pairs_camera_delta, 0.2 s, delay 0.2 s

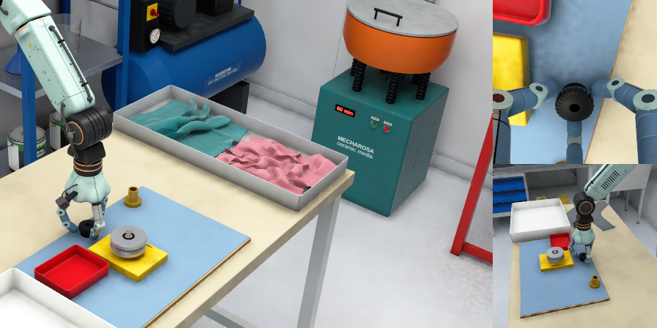R -348 139 1742, -11 85 51, -57 -48 67, 43, tips 0 -30 145, 25 14 145, -26 15 146. Camera 1078, 11 -85 -51

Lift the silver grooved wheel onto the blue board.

position x=+1 y=-8 z=-5 grip=+31 thumb thumb_x=+0 thumb_y=-21 thumb_z=+1 index index_x=+18 index_y=+10 index_z=+2 middle middle_x=-18 middle_y=+11 middle_z=+1
